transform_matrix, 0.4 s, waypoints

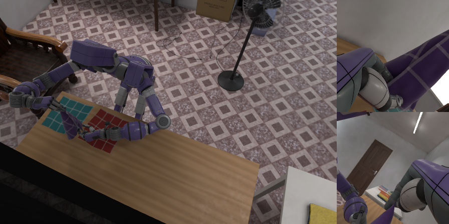R 501 -12 1179, -23 67 -70, -23 67 71, 0, tips 5 52 120, 20 34 119, 6 47 62, -10 43 56. L 491 8 957, -24 -96 -17, -97 25 -1, 11, tips 15 -28 125, 15 -66 126, 7 -43 74, -10 -40 66. Base. Camera 826 741 2184, -47 -22 -86, -44 90 1
right matrix: -0.946 -0.230 -0.226 0.501 -0.323 0.666 0.673 -0.012 -0.004 0.710 -0.705 1.179; gripper: 0.000; thumb: 0.005 0.052 0.120; index: 0.020 0.034 0.119; middle: 0.006 0.047 0.062; ring: -0.010 0.043 0.056
left matrix: -0.050 -0.969 -0.241 0.491 -0.164 0.245 -0.956 0.008 0.985 -0.008 -0.171 0.957; gripper: 0.011; thumb: 0.015 -0.028 0.125; index: 0.015 -0.066 0.126; middle: 0.007 -0.043 0.074; ring: -0.010 -0.040 0.066
base: 0.000 0.000 0.000

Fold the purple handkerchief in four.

right matrix: -0.947 -0.230 -0.226 0.501 -0.323 0.666 0.673 -0.012 -0.004 0.710 -0.705 1.179; thumb: 0.016 0.058 0.119; index: 0.020 0.035 0.119; middle: 0.006 0.045 0.063; ring: -0.010 0.042 0.056
left matrix: -0.050 -0.969 -0.241 0.491 -0.164 0.246 -0.955 0.008 0.985 -0.008 -0.171 0.957; gripper: 0.000; thumb: 0.015 -0.038 0.125; index: 0.016 -0.055 0.126; middle: 0.006 -0.043 0.074; ring: -0.010 -0.040 0.067
